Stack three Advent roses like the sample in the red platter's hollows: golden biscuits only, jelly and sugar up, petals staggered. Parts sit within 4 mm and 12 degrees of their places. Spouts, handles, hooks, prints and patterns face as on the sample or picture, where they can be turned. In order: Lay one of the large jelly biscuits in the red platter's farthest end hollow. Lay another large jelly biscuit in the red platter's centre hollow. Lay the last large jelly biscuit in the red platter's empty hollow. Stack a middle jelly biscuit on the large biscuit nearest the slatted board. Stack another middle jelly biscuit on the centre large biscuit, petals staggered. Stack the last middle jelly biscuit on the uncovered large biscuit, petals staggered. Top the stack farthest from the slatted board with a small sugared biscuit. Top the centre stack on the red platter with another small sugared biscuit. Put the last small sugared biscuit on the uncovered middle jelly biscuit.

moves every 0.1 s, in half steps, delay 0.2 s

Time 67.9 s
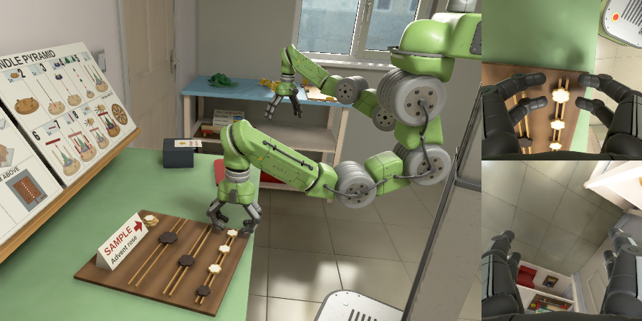C524 R552609628500600500407500462126t518426647i518574647m482574647r482426647e605566575 L501635449500600500598500480039t519527630i518473630m482473630r482527630e573599449

hold
L502508500t500493500i500505500m500505500r500495500
L502514500i500511500m500511500r500489500
Li500511500m500511500r500489500
L500502498i500505500m500505500r500495500
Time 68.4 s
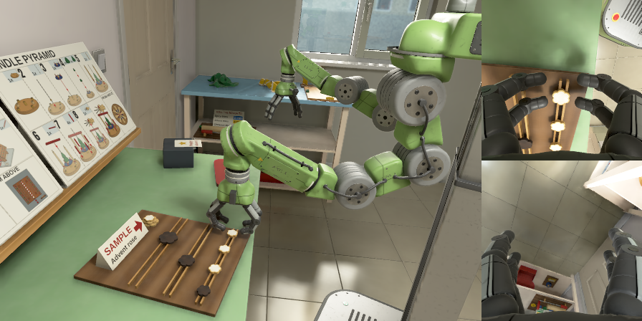C524 R552609628500600500407500462126t518426647i518574647m482574647r482426647e605566575 L501636449500600500598500480034t519524631i518475630m482475630r482525630e573599449

Li500504500
Re498502500 L502500500t500499500e502492500
Lt500497500
Lt500496500
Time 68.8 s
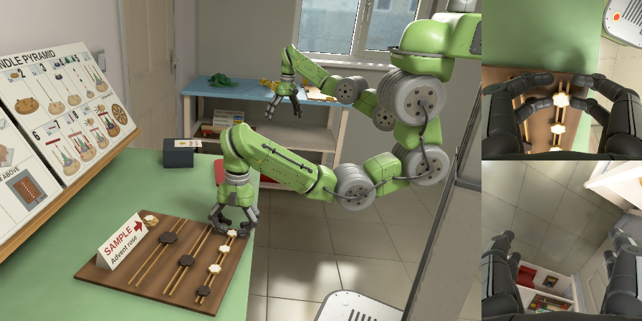C524 R552609628500600500407500462126t518426647i518574647m482574647r482426647e605566575 L501637449500600500598500480021t519520630i518483630m482481631r482519631e573600449

Lt500499499i500502499m500504498r500496498
Lt500500499i500503499
Lt500500499i500504498m500505498r500495498
Li500503499m500505499r500495499
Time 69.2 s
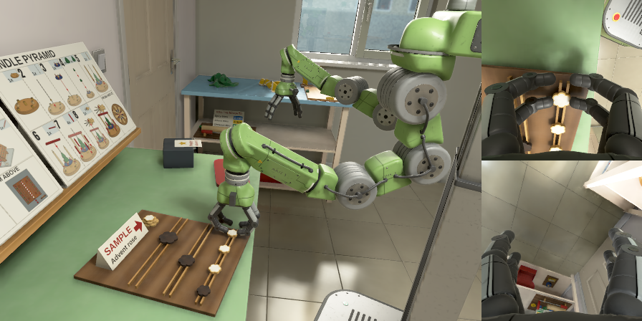C524 R552609628500600500407500462126t518426647i518574647m482574647r482426647e605566575 L501637449500600500598500479016t519517630i518485630m482482630r482519630e574599449

L502494498t500499500
L502486498
L502478500
L502474500
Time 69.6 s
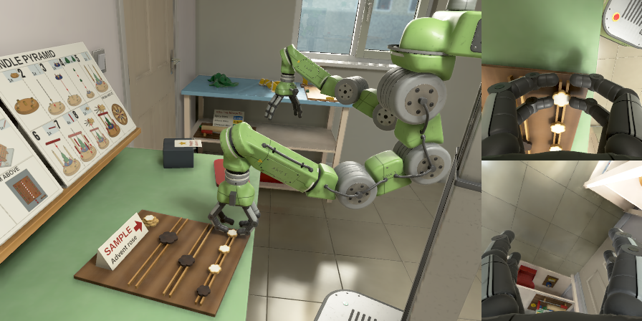C524 R552609628500600500407500462126t518426647i518574647m482574647r482426647e605566575 L501636449500600500598500480013t519517630i518488629m482482631r482518631e574599449

L502482500
hold
hold
hold
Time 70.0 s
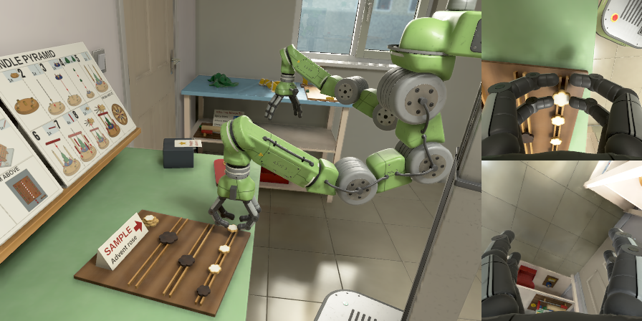C524 R552609628500600500407500462126t518426647i518574647m482574647r482426647e605566575 L501632449500600500598500480012t519517630i518488629m482482631r482518631e573596449

L501494518500508500500
L501490542500516500500
L502490569500518500500
L501494587500518500500
L498496602500518500500
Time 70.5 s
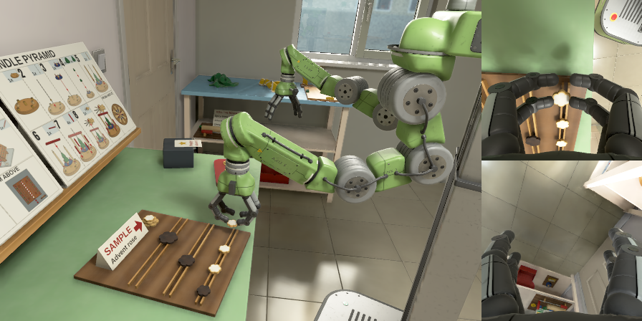C524 R552609628500600500407500462126t518426647i518574647m482574647r482426647e605566575 L501631455500600500596500473012t519517630i518488629m482482631r482518631e573595450

L499498610502518500500
L500498612502518500500
L500498614502520500500
L500498614502520502500
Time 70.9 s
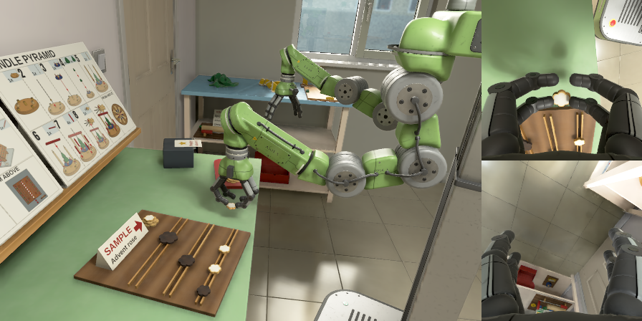C524 R552609628500600500407500462126t518426647i518574647m482574647r482426647e605566575 L501631476501600499592499460012t519517630i518488629m482482631r482518631e570595455

L500498614502518502500
L500498612502518502500
L500498612502518500500
L500498612502518500500
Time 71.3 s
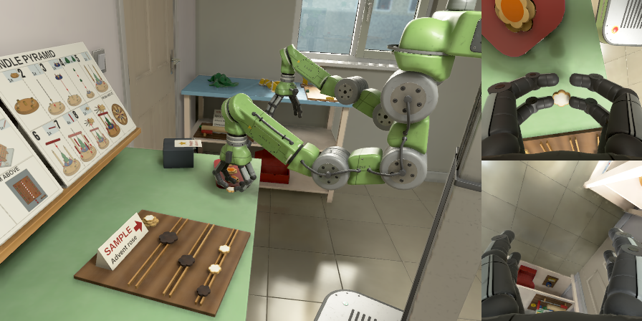C524 R552609628500600500407500462126t518426647i518574647m482574647r482426647e605566575 L500631500500600499586499448012t519517630i518488629m482482631r482518631e565595464

L498496612502518500500
L498498612502520502500
L498498612502520502500
L500498612502518502500
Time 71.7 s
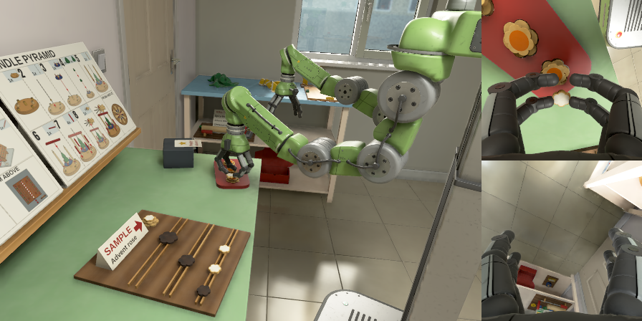C524 R552609628500600500407500462126t518426647i518574647m482574647r482426647e605566575 L500631524501600499578498437012t519517630i518488629m482482631r482518631e558593477

L499496610502518502500
L498500604502518502500
L498502592504518501500
L498508567504518499500
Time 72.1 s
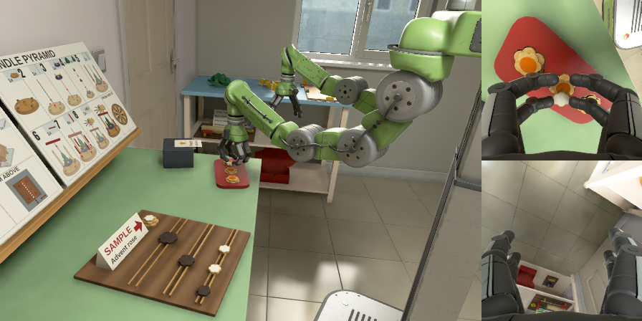C524 R552609628500600500407500462126t518426647i518574647m482574647r482426647e605566575 L500631547501600498569498427012t519517630i518488629m482482631r482518631e552589492

L497512541502518500500
L499516518502512502500
L498514502
L499512496
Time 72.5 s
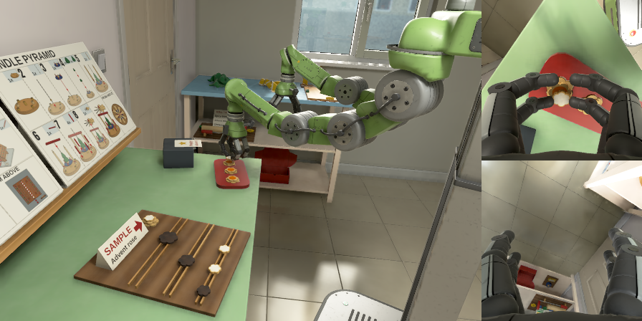C524 R552609628500600500407500462126t518426647i518574647m482574647r482426647e605566575 L499633561501600498559498419012t519517630i518488629m482482631r482518631e549581503

L499508494
hold
hold
L502498498
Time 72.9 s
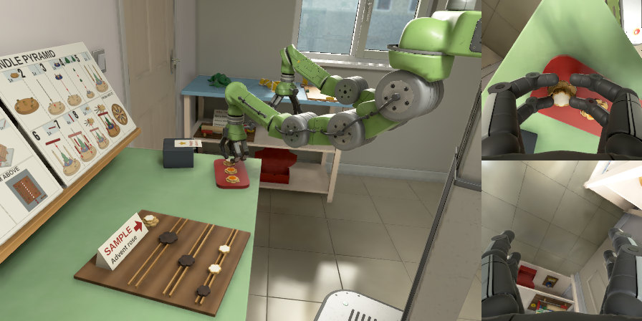C524 R553609628500600500407500462126t518426647i518574647m482574647r482426647e605566575 L499636561500600499558499419012t519517630i518488629m482482631r482518631e549583503

hold
hold
hold
L501496496
L501496494
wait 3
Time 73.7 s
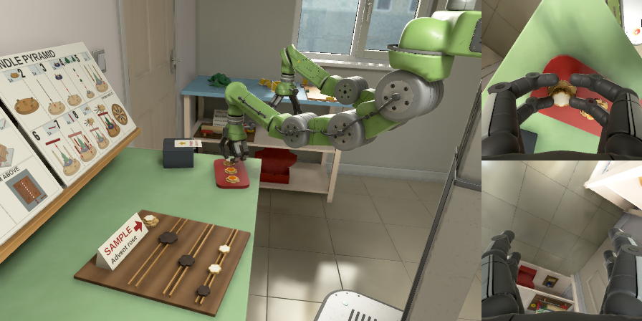C524 R553609628500600500407500462126t518426647i518574647m482574647r482426647e605566575 L499636561500600500558499419012t519517630i518488629m482482631r482518631e549583502

Lt500501500i500499500m500504498r500496498
L502500498t500504501i500494502m500499499r500501499
Lt500508501i500488502m500494500r500506500
Lt500508501i500487502m500493500r500507500
Lm500493500
hold
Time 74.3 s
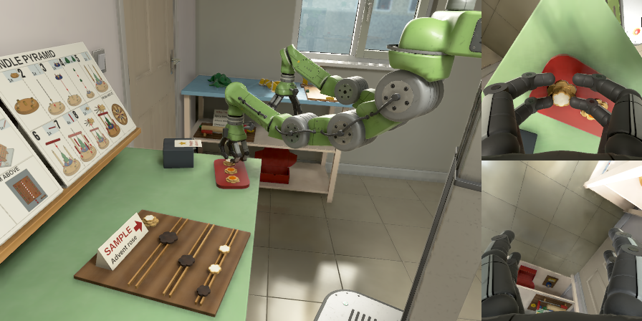C524 R552609628500600500407500462126t518426647i518574647m482574647r482426647e605566575 L499636560500600499558499419025t519522630i518481630m482479630r482521631e549583502

hold
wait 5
L501494496
L501486496
L501478484500496500500
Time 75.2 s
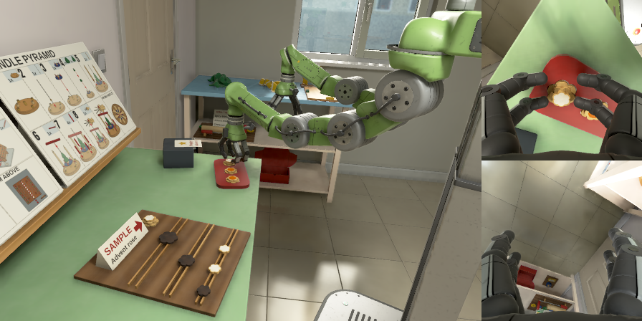C524 R553609628500600500407500462126t518426647i518574647m482574647r482426647e605566575 L499636561500600499558499419036t519526631i518474631m482474630r482525631e549583502

L502476463500488500500
L499480439500484500500
L499486415500482500500
L498492397500482500500
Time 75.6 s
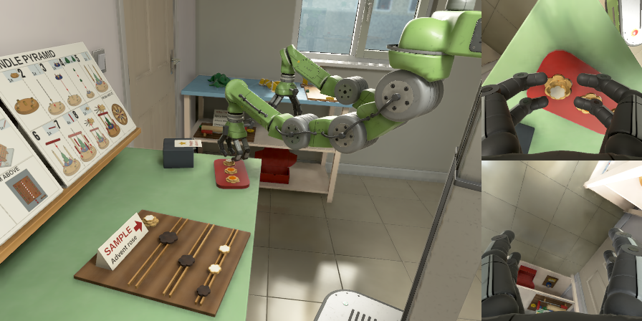C524 R553609628500600500407500462126t518426647i518574647m482574647r482426647e605566575 L499632557500600500561500421036t519526631i518474631m482474630r482525631e550584500

L500496386500482498500
L499498380500482498500
L499500378498482498500
L499500380498480498500
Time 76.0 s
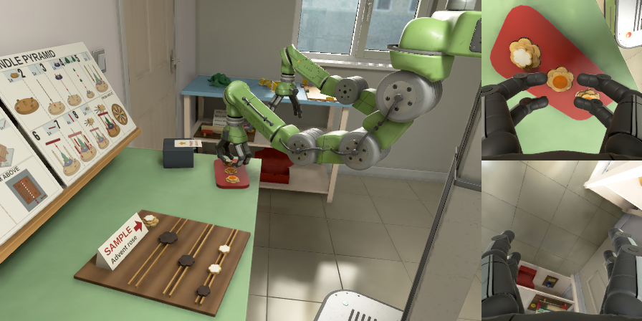C524 R552609628500600500407500462126t518426647i518574647m482574647r482426647e605566575 L499631538500600501571501429036t519526631i518474631m482474630r482525631e553592488

L499500380498480498500
L497500381498482500500
L497500379498482500500
L499500378498482498500
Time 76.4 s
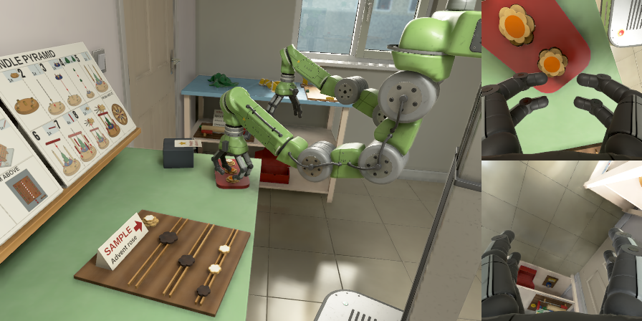C524 R552609628500600500407500462126t518426647i518574647m482574647r482426647e605566575 L498630514500600501580500440036t519526631i518474631m482474630r482525631e558596473

L499500378498482498500
L499502380498482498500
L497500381498480500500
L497500381498480500500
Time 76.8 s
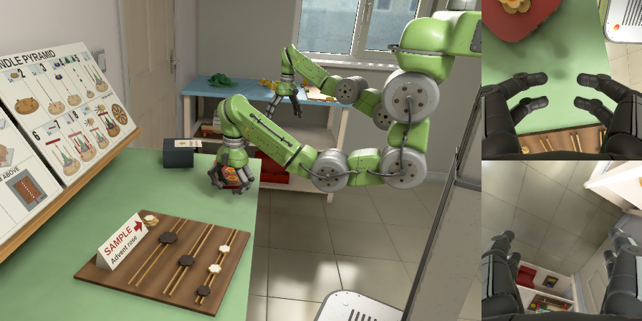C524 R552609628500600500407500462126t518426647i518574647m482574647r482426647e605566575 L498630489500600501587500450036t519526631i518474631m482474630r482525631e564596462

L499500380498482500500
L499500380498482498500
L499500380498482498500
L500502384498482500500
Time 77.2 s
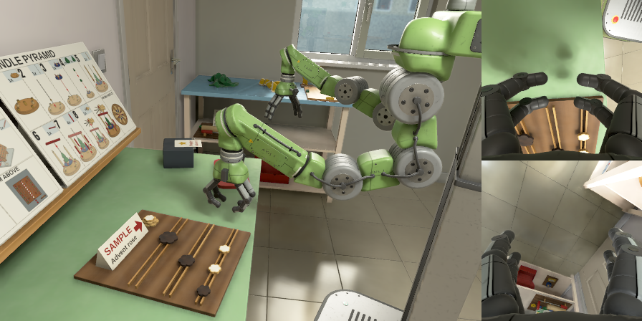C524 R552609628500600500407500462126t518426647i518574647m482574647r482426647e605566575 L497631465500600501593501463036t519526631i518474631m482474630r482525631e568596453

L499506392498482500500
L498514409498482500500
L501522435498482500500
L502520463498486500500
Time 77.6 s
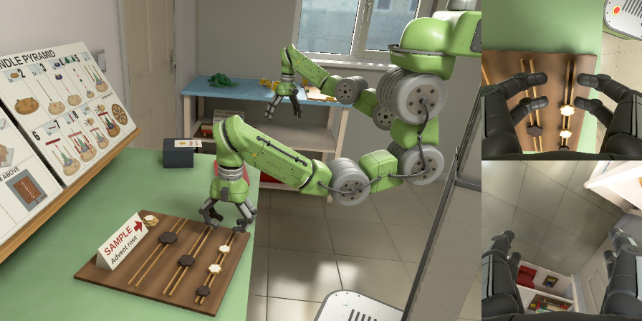C524 R552609628500600500407500462126t518426647i518574647m482574647r482426647e605566575 L496631441500600501597500475036t519526631i518474631m482474630r482525631e568596447

L501510486498492500500
hold
L502498500
hold
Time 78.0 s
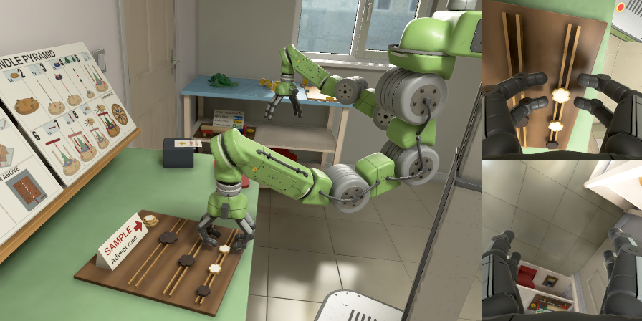C524 R552609628500600500407500462126t518426647i518574647m482574647r482426647e605566575 L496635432500600500599500485036t519526631i518474631m482474630r482525631e567599444

L502502500t500492500i500505500m500505500r500495500
L502510502m500510500
L502512502i500505500r500495500
Li500505500m500505500r500495500
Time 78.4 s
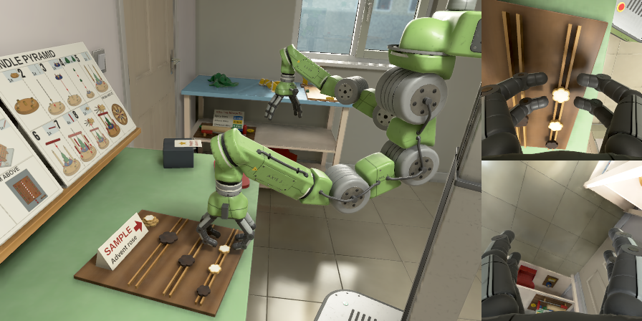C524 R552609628500600500407500462126t518426647i518574647m482574647r482426647e605566575 L496635432500600500599500485034t519525631i518475631m482475630r482525631e567599444

Li500505500m500503500r500495500
Lt500499500i500505500m500500501r500499500
Lt500498500m500501500r500500499
Lt500501499i500502498m500504498r500496498
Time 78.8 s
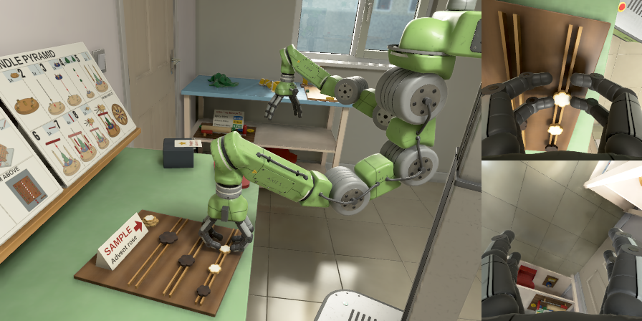C524 R552609628500600500407500462126t518426647i518574647m482574647r482426647e605566575 L496637432500600500599500485021t519518631i518481631m482482631r482519631e568601444

Lt500501499i500502498r500495498
Lm500504498e498492498
L502496498
L502490500
